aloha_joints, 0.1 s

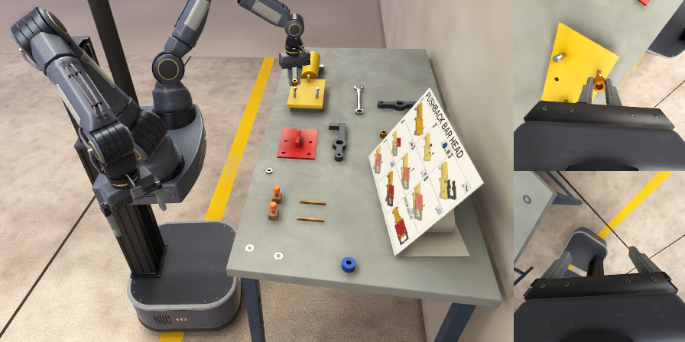R joints 26 -27 -35 126 -29 61 0, 99 -451 1019, 0 0 -100, -76 -65 0, 110. L joints 13 35 2 87 -25 57 -75, 510 330 936, 0 0 -100, -97 -23 0, 21. Torso joints 535. Base. Camera 436 -1101 1712, -6 76 -65, 100 2 -7
[0.233, 0.611, 0.035, 1.513, -0.437, 0.993, -1.309, 0.19, 0.455, -0.474, -0.615, 2.197, -0.501, 1.071, -0.005, 1.00, 0.535, 0.000, 0.000, 0.000]

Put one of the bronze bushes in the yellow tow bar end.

[0.237, 0.618, 0.033, 1.515, -0.439, 0.982, -1.310, 0.00, 0.455, -0.474, -0.615, 2.197, -0.501, 1.070, -0.005, 1.00, 0.535, 0.000, 0.000, 0.000]
